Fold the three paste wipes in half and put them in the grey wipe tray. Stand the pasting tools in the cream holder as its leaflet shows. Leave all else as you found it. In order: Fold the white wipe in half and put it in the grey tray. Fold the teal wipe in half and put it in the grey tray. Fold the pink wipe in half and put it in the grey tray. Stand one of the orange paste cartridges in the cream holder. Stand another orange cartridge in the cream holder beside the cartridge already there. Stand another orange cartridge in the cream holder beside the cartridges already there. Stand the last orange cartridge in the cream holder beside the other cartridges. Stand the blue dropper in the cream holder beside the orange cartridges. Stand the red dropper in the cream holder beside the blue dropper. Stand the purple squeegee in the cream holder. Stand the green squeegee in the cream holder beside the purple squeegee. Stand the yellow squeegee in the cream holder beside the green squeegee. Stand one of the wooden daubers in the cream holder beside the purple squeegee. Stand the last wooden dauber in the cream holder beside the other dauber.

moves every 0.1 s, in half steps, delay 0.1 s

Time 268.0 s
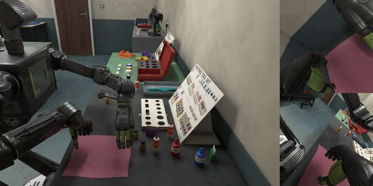C526 R439637417501600501499499600066t515507624i521587625m504587625r487588622l472590609e400587331 L482637417502600500500500600066t515493624i521413625m504413625r488412622l473411609e449600507

R498518500 L498518504e500500502
R498528500 L498530504e500500506
R498534498 L498536504e498506504
R498538498 L498540504
R498536500502502498500 L498538504
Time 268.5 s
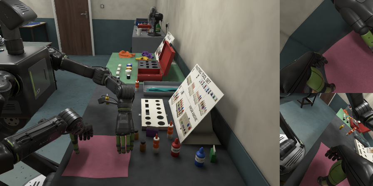C526 R439645417501600501499499600066t515507624i521587625m504587625r487588622l472590609e399589331 L482646418502600500499500600066t515493624i521413625m504413625r488412622l473411609e448602508

R498528500 L496532504
R498518500 L498518502
R498508500 L498508502
R498502502
hold
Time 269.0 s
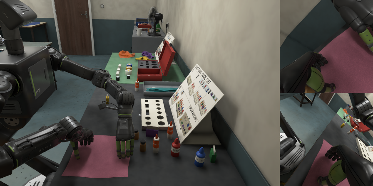C526 R439650416502600502500498600066t515507624i521587625m504587625r487588622l472590609e398590331 L482651418502600500500500600066t515493624i521413625m504413625r488412622l473411609e447605508

hold
R498498502m500499500 L498498502
R498500502 L498500502
R498502502 L498502502
R498504502 L498502502
R498504502 L498502502
R498502502 L498502502
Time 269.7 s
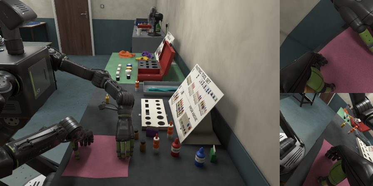C526 R439651416502600502500498600066t515506624i521587625m504587625r487588622l472590609e399591331 L482652418502600500499500600066t515493624i521413625m504413625r488412622l473411609e447605508

R498502502 L498502502
R500502502 L498504502
R500504502
Lm500501500
Rt500505500i500497500m500499500r500493500l500493500 Lt501496500i500502500r500506500l500506500
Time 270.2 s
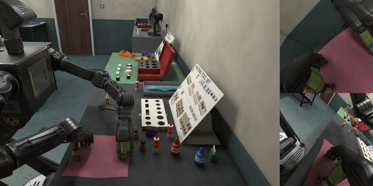C526 R439652416502600501500499600066t515506624i521587625m504586625r487588622l472590609e399591331 L482652418502600499499501600066t514494624i521413625m504413625r488412622l473411609e447606508

R498502500t500510500i500495500m500498500 Lt501491500i500505500m500502500
R498502498t501515499i500493500m500496499 L498504504t501486500i500507500m500504500
Rt501516499i500493500m500495499r500498500l500499500 Lt501485499i500508500r500502500
R498502500t501515499i500494500m500495500r500497500l500498500 L498502506t501486499i500507500m500505500r500503500l500502500
Rt501514499i500495500m500496500r500496500l500496500 Lt501487499i500508500m500505500r500504500l500504500
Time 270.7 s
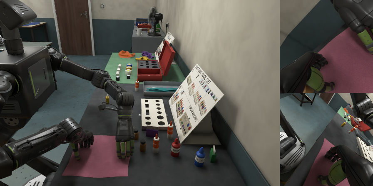C526 R439652416502600501500499600055t515512624i521580625m504583625r487581622l473583609e398591331 L482652418502600500499500600057t515488624i521417625m504415625r488418622l473417609e447606508

R498502502t501514499i500495500m500495500r500495500l500495500 L500502508t501491499i500509499m500506499r500506500l500506500
Rt500511500r500496500l500496500 Lt500496499m500506499r500506500l500506500
R498500502t500510499i500496499m500496500r500496500l500496500 L498504508t500498500i500508500m500505500r500506500l500505500
Rt500507499r500496500l500496500 L498504508t499501500i500505500r500505500l500504500
R498502500i500498500m500497500r500496500l500496500 Lt499502501r500502500l500502500
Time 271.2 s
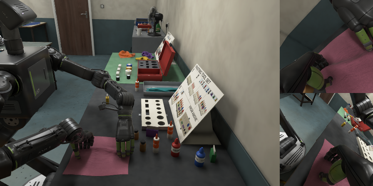C526 R439652415502600501500499600040t515520624i521574625m504577625r487575622l472576609e398590331 L482652418502600499500501600036t516474623i521423625m504423624r488426622l473424609e447606509

Rt500501500r500496500l500496500 L498504508t499504501i500503500r500499500l500499500
R498502500t500502500 L498504510t500505501m500501500r500497500l500497500
R498502500t500501500 Lt500505501r500497500
R498502498t500505500i500497500m500498500r500499500l500499500 L500506508t500500501i500502500r500502500l500502500
Rt501508499i500495499m500497500r500499500l500499500 L500506508t500494499i500505499m500501500
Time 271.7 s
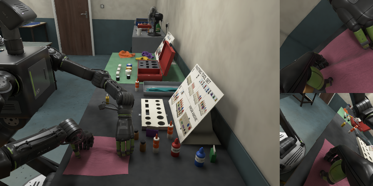C526 R439652415502600501500499600034t515524623i521572625m504574625r487569622l472571609e398590330 L482652419502600499499501600038t515477624i521422626m504425625r488426622l473424609e447606509

R498502498t501509499i500494499m500496500r500498500l500498500 Lt501490498i500508499m500502500
Rt501509498i500495499r500497500l500498500 L500504508t501489498i500508499m500503500r500502500l500502500
R498502500t501509499m500497500l500497500 L500504508i500508499
Ri500497500m500497500r500498500 L498504510t500495499i500508499m500503500r500502500l500502500
R498502500t500505499i500497500m500497500r500498500l500497500 L498504510t500496499i499509499m500503499r500503500l500503500
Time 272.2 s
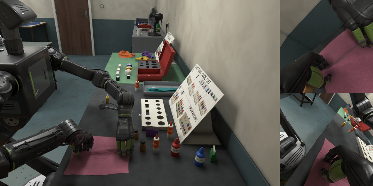C526 R439652414502600501500499600021t516532622i521566624m504569625r487566622l472569609e397590330 L482652420502600499500501600024t516466622i521424625m504428625r488430622l472428609e447606510

R498502498t500504499i500496500m500496500r500497500l500497500 Lm500503499l500503500
R498502496r500497500l500497500 L500504506t500497499i500508499r500503500l500503500
R498504496t500503500i500497500m500495500r500497500 L500504508m500502500
R498504496t500500501i500499500l500498500
R500504494t499493502i500503501m500499500 L498506508r500501500l500501500
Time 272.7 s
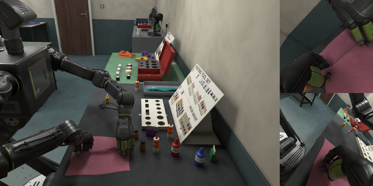C526 R439652414502600502500498600012t516539621i521561624m504568625r487563622l472564609e396590330 L482652421502600499499501600015t516461621i521429625m504432624r488434622l472431609e447606510

Rt500498501i500500501m500498499r500498499 L498506508t500499500i500506499m500501500
R498504494t499496502i500502501m500499500 L498504508r500501500l500501500
R498504494t500502500i500499500m500497500 Lm500501500
R498504494t501507498i500495498m500497499r500499500l500499500 L500506508t500499500m500501500r500501500l500501500
R498504494t501508497i500494498m500495499 L500506510i500506499m500501500r500501500l500501500
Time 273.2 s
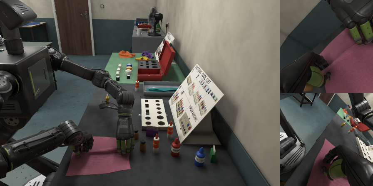C526 R439652413502600503500497600014t515537623i521563625m504568625r487561621l472563609e396589330 L482652421502600499500501600013t516460621i521431625m504434624r488435622l472433609e447606511

Rm500496499 Lt500499500m500501500
R500502496t500503499 L498504510r500501500l500501500
R500502494 L498504510m500501500
Rt499493504i500503501m500497501r500495500l501495500 L500506510t499499500r500501500l500501500
R498502496
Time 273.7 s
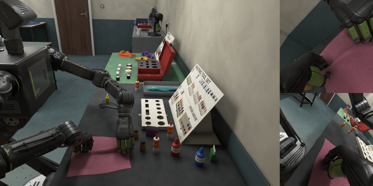C526 R439652412502600502500498600003t516544620i521561624m504564624r487560621l472562609e395589330 L482652422502600499499501600010t517459621i521433625m504435624r488436622l472434609e447606512

R498502496t499496503i500503501m500497501r500495500l500495500 Lt500499500i499505499m500501500
Rt499500501m500501500r500495500l500495500 Lt500499500i499506499r500501500l500501500
Rt499501501r500495500l500495500 L500504508
Rt499502501r500495500l500495500 Lt500499500m500501500
Rt499502501r500495500l500495500 L500506506r500501500l501501500
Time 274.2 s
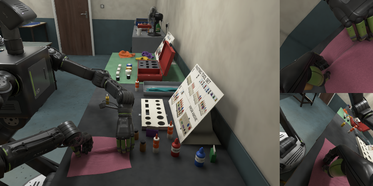C526 R439652412502600502500498600008t515542624i521565625m504565625r487552622l472553609e395589330 L482652422502600499500501600008t516458621i521434625m504436624r488437622l472435609e447607512

Rt499503500r500496500 Lt500499500i500505499
R500502502t500503500 Lm500501500l500501500
Rt500501499i500498500m500499500r500511500l500507500 L500504508t500499500i500505499r500501500
Rt500506497i500495499m500498499l500511500 Ll500501500
Rt501511495i500493498m500496499r500509500 Lt500499500m500501500
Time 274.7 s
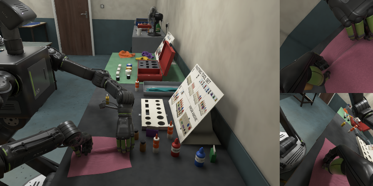C526 R439652411502600502500498600005t516545624i521564626m504564625r487553622l472553609e395589330 L482652422502600499500501600005t516456621i521435624m504437624r488439622l472436609e447607512

Ri499493498 Lt500499500i500505499r500501500l500501500
Li500506499
R498498502t499493504i500497501m500497501r500495500l500495500 L498498502500500500500t500499500m500501500l500501500
Rt499494503m500497501
Rt500497502i500495500m500496501r500494500l501494500 Lt500498499m500501500r500501500l500501500
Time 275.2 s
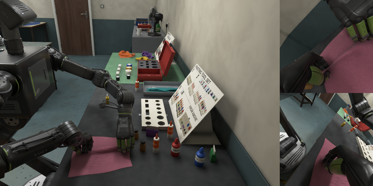C526 R439652412502600502500498600000t515549624i521561626m504559625r487556622l472558609e395589330 L482652422502600499499501600002t516456621i521439624m504438624r488440622l472438609e447607512

Ri500493499m500495500r500494500l501494500 L498498500i500502500m500501500l500501500
Ri500492499m500495500r500494500l500494500
Rm500494500 Lm500501500r500501500
Rt500501500i500497499m500494500 Lt500498500i500502500m500501500l500501500
R498498498m500494499 Li500502499
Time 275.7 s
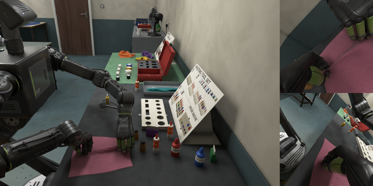C526 R439652412502600502500498600000t515546625i521557626m504554626r487548622l472550609e395589330 L482652422502600499499501600001t516455621i521440624m504439624r488441622l472439609e447607512

R498496498t500505499i499496499m500498499 Li500503499m500501500r500501500
R500494500t501510497i499493498m501498498 Lt500497499m500502500l500501500
R500490502t501515494i499490497m501497497
R498488502t502515495 Lr500501500
R498490502
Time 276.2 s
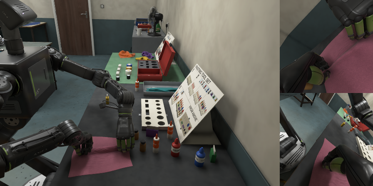C526 R440651412502600502500498600000t515547625i521556626m504552625r487547622l472549609e395589329 L482652422502600499500501600000t516455621i521440624m504440625r488442622l472440609e447607512

R498492502t501510496i499492497m500497498r500501500l500502500
R498492504t501503498i500494498m500498499r500502500l500503500
R498492506t500485500i500507499m500510500r500513500l500515500
R498496510t501486500i500511501m500511501r500516500l499515501
R500498512t500486500i500508500m500511500r501508499l500509500
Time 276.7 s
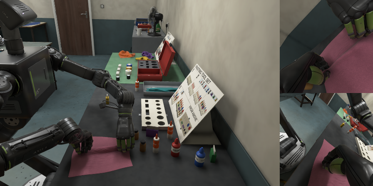C526 R439649412502600502500498600000t515544624i521556626m504553625r487551622l472554609e395588329 L482652422502600499500501600000t516455621i521440624m504440625r488443622l472440609e447607512

R500500512t500489500i500508500m500509500r500508500l500507500
R500502508t500488500i500507499m500509500r500511500l501508499
R498504506t500489500i500510500m500510500r500511501l500506500
R498504504t500490500i500509500m500509500r500511500l501511500
R498502504t500483500i500517500m500517500r500514500l500519500
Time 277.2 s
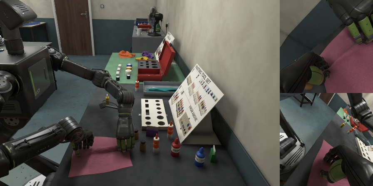C526 R440650414502600502500498600036t515522624i521572626m504572625r487572622l472571610e397590330 L482652422502600499500501600000t516455621i521440624m504440625r488443622l472440609e447607512

Rr500514500
Rr500511500l500510499
hold
hold
hold
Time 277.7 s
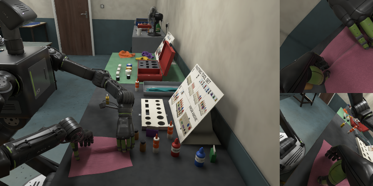C526 R440650415502600502500498600066t515507625i521588626m504587625r487588622l472589609e397590330 L482652422502600499500501600000t516455621i521440624m504440625r488443622l472440609e447607512

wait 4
R498500502
R498502502
R498504502
R500504502
R500504502
R498506502
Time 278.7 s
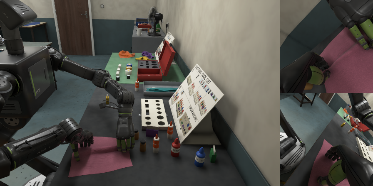C526 R440651415502600502500498600067t515506624i521588626m504588625r487588622l472589609e397590330 L482652422502600499500501600000t516455621i521440624m504440625r488443622l472440609e447607512

R498506502
R498506500
Lt500497499
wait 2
R498504500
hold
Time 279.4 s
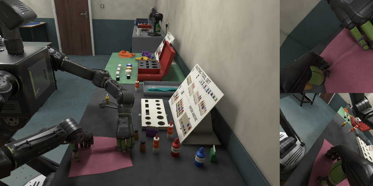C526 R440652415502600501500499600067t515506624i521588626m504587625r487588622l472589609e398591331 L482652422502600499500501600000t516455621i521440624m504440625r488443622l472440609e447607512

Rm500499500
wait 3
R498506500500500500500
R498506502498500500500
hold
R498506500498500500500
hold
R498504500t500501500
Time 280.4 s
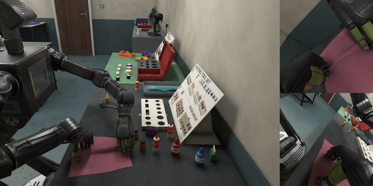C526 R440652415503600500500500600067t515506624i521587625m504587625r487588622l472589609e398591331 L482652422502600499500501600000t516455621i521440624m504440625r488443622l472440609e447607512

hold
Rt499502500
R498506500
Ri499500500
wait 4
Rt500503500i500499500r500494500l500495500
R498504498t500508500i500497500m500498500l500495500
Rt500513500i500494500m500497500l500497499
Rt501515500i500492500m500496500r500498500
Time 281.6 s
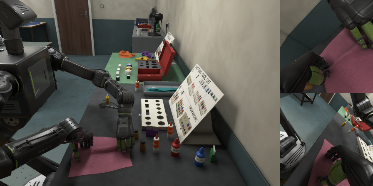C526 R440652415503600500500500600064t515508624i521587625m504587625r487583622l473582611e398591331 L482652422502600499500501600000t516455621i521440624m504440625r488443622l472440609e447607512

R498506500m500495500r500498500l500501498
R498506498t501513499i500492500m500495500r500497500l500499499
Rm500495500r500497500l500497500
R498504498t501512499i500491500m500495500r500497500l500497500
Rt500510498i500490499m500495499r500496500l500496500
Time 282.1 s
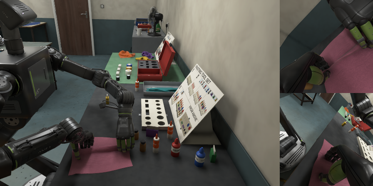C526 R440652415503600500500500600048t515519624i521583626m504581625r487579622l473580609e398591331 L482652422502600499500501600000t516455621i521440624m504440625r488443622l472440609e447607512

R498506496t500506499m500495499r500495500l500495500
Rt500502500m500496500r500495500l500495500
R498504494t500498501r500496500l500496500
R498504494t500500501i500492500r500497500
Rt500498500m500498500r500497500l500498500
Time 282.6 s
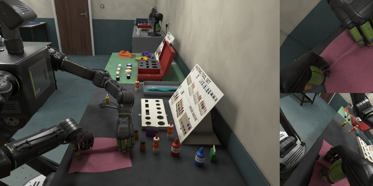C526 R440652414503600500500500600037t515526623i521578625m504575625r487572622l473574609e397590330 L482652422502600499500501600000t516455621i521440624m504440625r488443622l472440609e447607512

R498506494t500501500i500493500m500497500r500497500l500497500
Rt500499500
R498506494t500502500i500492500m500498500
R498506494t500506499i500489499m500498500r500499500
Rt501507499i500488499m500497500l500499500
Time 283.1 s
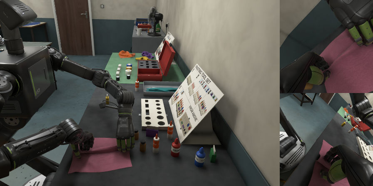C526 R440652414503600501500499600033t515527623i521579626m504572625r487569622l473571609e397590330 L482652422502600499500501600000t516455621i521440624m504440625r488443622l472440609e447607512

R498506494t501507499r500498500l500498500
R498506492i500487498m500497499r500498500
Rr500497500l500497500
Rt499498500i500489499m500499500
Rt499496501i500492500r500498500l500498500
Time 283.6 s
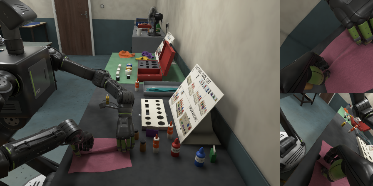C526 R440652413502600501500499600023t516534622i521574625m504568624r487566622l472568609e397590330 L482652422502600499500501600000t516455621i521440624m504440625r488443622l472440609e447607512

Rt499495501i500493500
Rt499491502i500496500m500502501r500502500l500502500
Rr500506500l500506500
Rt500496501i500494499m500500501r500503500l500503500
R498506496i500493499m500499500r500502500l500502500
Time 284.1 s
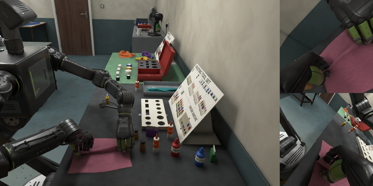C526 R440652413503600501500499600032t515526624i521575626m504570625r487569622l472571609e397590330 L482652422502600499500501600000t516455621i521440624m504440625r488443622l472440609e447607512

Rt500501500i500496499r500496500l500496500
R498504494t501505499i500494499m500499499
Rt501510498i500491498m500498499
R498504494t501512497i500490498m500497499
R498504494t501508498
R498502494t500504499i499492499m500498500r500499500l500499500
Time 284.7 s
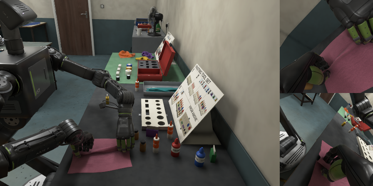C526 R440652413502600500500500600018t516536622i521571625m504567624r487566622l472568609e396590330 L482652422502600499500501600000t516455621i521440624m504440625r488443622l472440609e447607512

R498502494t500502500
R500504494m500499500r500498500l500498500
R500504494t500502500i500493499m500498500r500498500l500498500
R500504492r500498500l500498500 Li500504499
Rt500502500i500492499m500498500
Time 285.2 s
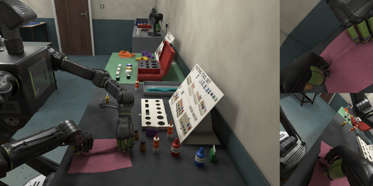C526 R440652412502600500500500600013t516539621i521569625m504565624r487564622l472566609e396590330 L482652422502600499500501600000t516455621i521440624m504440625r488443622l472440609e447607512

R500504492m500498500r500498500l500498500
R498504492t500502500i500491499 Ll500501500
R498504492t500502499m500498499r500498500l500498500 Lm500502499
Rt500502499i500491498r500498500
R498504494t500502499i500491498m500498500l500498500
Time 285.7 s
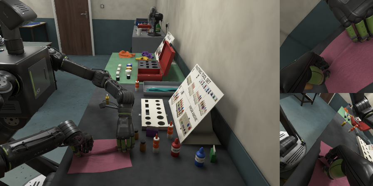C526 R440652411502600500500500600008t516542621i521568626m504562624r487561622l472563609e395589330 L482652422502600499499501600000t516455621i521440624m504441625r488443622l472441609e447607512

hold
hold
Rr500499500
Rt500502500
Rm500498500
Rr500499500
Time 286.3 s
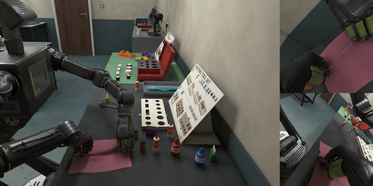C526 R440652411502600500500500600006t516543621i521564625m504561624r487559622l472561609e395589329 L482652422502600499500501600000t516455621i521440624m504441624r488443622l472441609e447607512

Rt500503499i500493498r500498500l500499500
Rm500498499
R498504498
hold
hold
R498488500 L498484500500500498500
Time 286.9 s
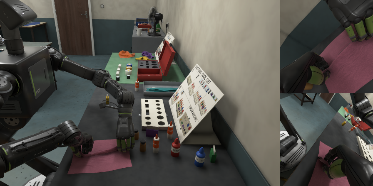C526 R440652411503600500500500600004t515543621i521563624m504560624r487558622l472560609e395589329 L482652422502600499500501600000t516455621i521440624m504441624r488443622l472441609e447607512

R498472504 L498466498
R498454512 L498450496500500496500t500497499
R496444516l501499500 L498442494500500496500
R498436518m500499500 L498436494500500496500
R498434518 L498432492498500494500
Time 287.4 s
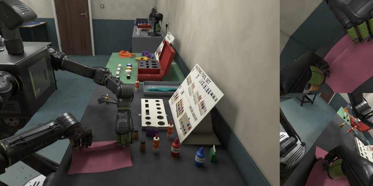C526 R440644412503600499500501600002t515543621i521559624m504560624r487558622l472560609e396587329 L482643421504600499500501600000t516455621i521440624m504442624r488443622l472441609e449602512

R496434518 L498432492500500494500
R496434516500500498500t501503499m500499500 L498432494500500494500
R496434514 L498432496500500494500
R496434512 L498432498500500494500e508458496
R498434510498498498500 L498432500500500494500e508456496
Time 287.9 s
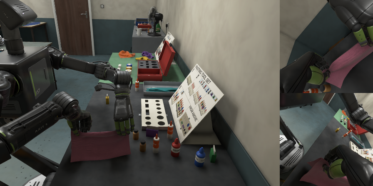C526 R439626416504600500500500600001t515543621i521559624m504559624r487558622l473559609e399584330 L482626419510600499499501600000t516455621i521440624m504442624r488443622l472441609e451594511

R498432510m500498499r500499500 L498432502
R498432508500500498500 L498432502500500496500t500497499
R500432506 L498430502500500496500
R500434506500500498500m500499500e518476506 L496430504500500496500
R498434506 L498432506500500496500r500501500
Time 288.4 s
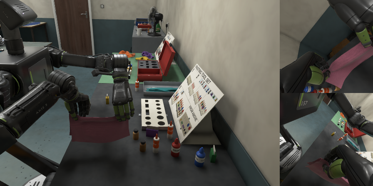C526 R439608418505600499500501600000t516543621i521559624m504558624r487557622l473559609e404580332 L483608419514599499500501600000t516454621i521440624m504442624r488443622l472441609e453583510

R498438506500500498500 L498436506500500496500
R498444504i499497500 L498442506500500496500
R498454502498500498500 L496454506
R500466502l500499500 L498466504
R500480504t501504499i500497499m500499500 L498480504
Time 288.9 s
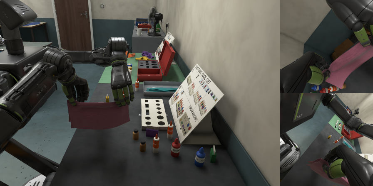C526 R439593419507600499500501600000t516543621i521559624m504558624r487557622l473559609e409575334 L483592420517599499500501600000t516454621i521440624m504442624r488444622l472441609e453574509

Rr500499500
hold
Ri500496499m500498499l500499500
Rt501504499
hold
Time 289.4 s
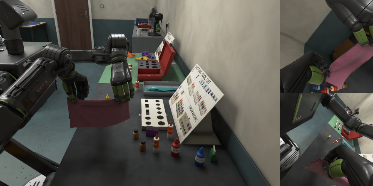C526 R440590419507600499500501600000t516544622i521559624m504558624r487556622l473558609e410574335 L483590420517599499500501600000t516454621i521440624m504442624r488444622l472441609e453572508

hold
Rt501505499r500499500 L498500502
hold
Ri500495499m500498500
Rt500505498l500499500
